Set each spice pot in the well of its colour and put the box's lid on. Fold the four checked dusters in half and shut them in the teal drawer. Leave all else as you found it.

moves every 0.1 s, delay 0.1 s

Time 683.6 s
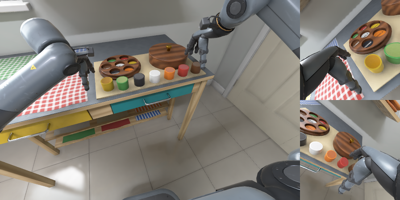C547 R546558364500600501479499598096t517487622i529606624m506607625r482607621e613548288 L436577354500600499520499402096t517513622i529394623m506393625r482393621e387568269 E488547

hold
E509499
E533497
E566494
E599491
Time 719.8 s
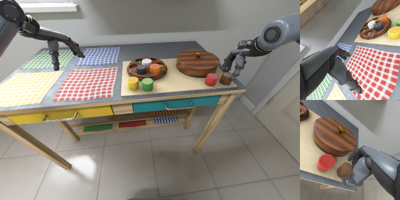C545 R591573369500600500509500600058t517510623i527584625m506584625r487540566e622547265 L418559368500600500457500410096t517513622i529394623m506393625r482393621e383560276 E500545

R500510499
hold
R500500500
hold
Rt500504500i500497500m500497500
Rt500506500i500495500m500495500
Rm500495500
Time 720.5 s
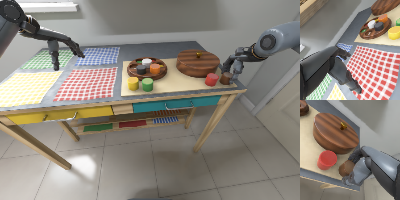C545 R591577369500600500509500600057t517510623i527584625m506584625r487540566e622548264 L418559368500600500457500410096t517513622i529394623m506393625r482393621e383560276 E500545

Rt500505500i500495500m500495500
Rt500504500i500495500m500495500
Ri500495500m500495500
Rt499500500i500499500m500499500
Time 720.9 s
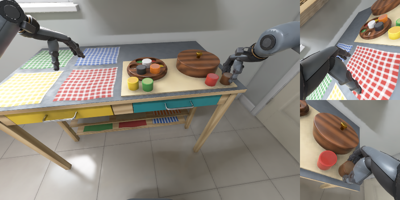C545 R591577369500600500509500600045t517516624i526578625m506578625r487540566e622548264 L418559368500600500457500410096t517513622i529394623m506393625r482393621e383560276 E500545

Rt500507499i500498500m500498499r500501499
Rt501513498i500495499m500495498r500500497
Rt502517497i500493499m500493498
Rt501515498r500500497
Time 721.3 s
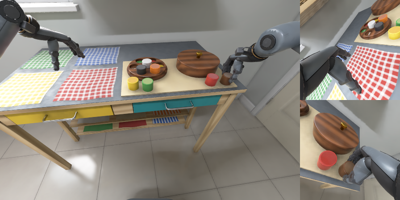C545 R591577369500600500509500600044t517517623i526577625m506576625r487540565e622548264 L418559368500600500457500410096t517513622i529394623m506393625r482393621e383560276 E500545

Rt501516498i499491499m500491498r500500497
Rr500500497
Rr500500497
Rm500492498r500500497
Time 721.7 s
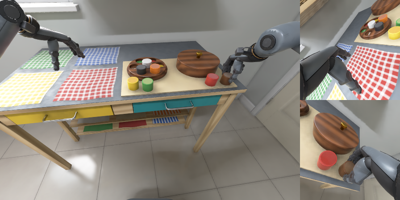C545 R591577369500600500509500600042t517517624i526577625m506576624r487540561e622548264 L418559368500600500457500410096t517513622i529394623m506393625r482393621e383560276 E500545

R500498500e500494500
R500491500t502516497r500501498e500494500
R500481500
R500473500
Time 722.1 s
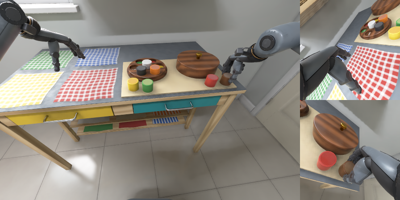C545 R591577369500600500509500600042t517517624i526576625m506576624r487540558e622547264 L418561368500600500457500410096t517513622i529394623m506393625r482393621e382561276 E500545

R497467501r500501499
R485472501500499500500
R472480502
R465490503500498500500
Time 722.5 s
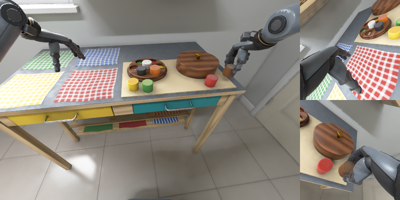C545 R588565369500600500508500600042t517517624i526577625m506576624r487542557e621545268 L418561368500600500457500410096t517513622i529394623m506393625r482393621e382561276 E500545

R462496503500497500500
R461499502500497500500
R460499502500498500500
R460499504500498500500
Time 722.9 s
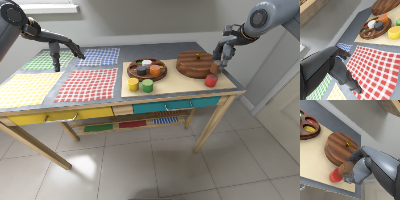C545 R572562370500600500505500600042t517517624i526577625m506576624r487542557e617546276 L418561368500600500457500410096t517513622i529394623m506393625r482393621e382561276 E500545

R460499505500498500500
R461500505500498500500
R461499506501497500500
R462499508501497500500
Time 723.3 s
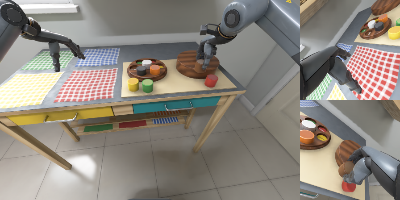C545 R555562372500600499502501600042t517517624i526577625m506576624r487542557e610547286 L418561368500600500457500410096t517513622i529394623m506393625r482393621e382561276 E500545

R462500508500498500500
R462500510500498500500
R462500511501498500500
R462500511501498500500
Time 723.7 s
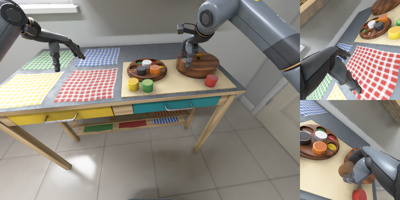C545 R538562376500600499499501600042t517517624i526577625m506576624r487542557e600546295 L418561368500600500457500410096t517513622i529394623m506393625r482393621e382561276 E500545

R462499512500498500500
R462500512500498501500
R463500512501498501500e470500516
R463500512501498500500e468500514
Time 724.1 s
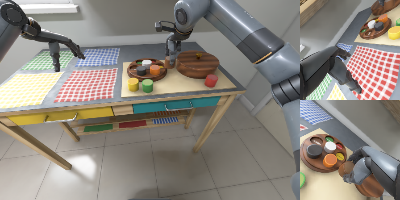C545 R522562382500600499496501600042t517517624i526577625m506576624r487542557e588545304 L418561368500600500457500410096t517513622i529394623m506393625r482393621e382561276 E500545

R463500512501498500500
R463500512501498500500
R463499512501498500500
R463500512
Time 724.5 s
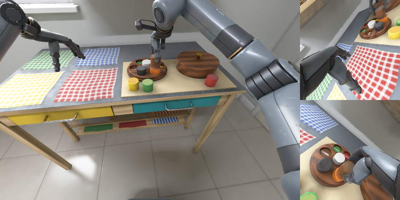C545 R505562387500600499493501600042t517517624i526577625m506576624r487542557e573543309 L418561368500600500457500410096t517513622i529394623m506393625r482393621e382561276 E500545

R463500512501498500500
R462500512
R464501512501498501500
R472508509
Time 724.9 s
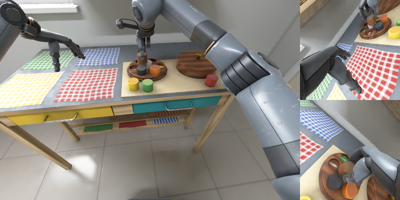C545 R489563393501600499490501600042t517517624i526577625m506576624r487542557e556539312 L418561368500600500457500410096t517513622i529394623m506393625r482393621e382561276 E500545

R482516506500499500500
R492518504
R498515501
R501509500501500501500
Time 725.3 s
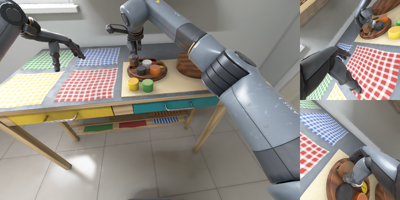C545 R480568396501600499488501599042t517517624i526577625m506576624r487542557e546540311 L418561368500600500457500410096t517513622i529394623m506393625r482393621e383561276 E500545

R501502500
hold
hold
hold
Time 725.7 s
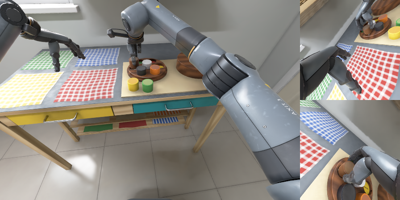C545 R480570396500600500488500599042t517517624i526577625m506576624r487542557e547541312 L418561368500600500457500410096t517513622i529394623m506393625r482393621e382561276 E500545

R500502500
R500504499
R499505499
R500505500
R500505500
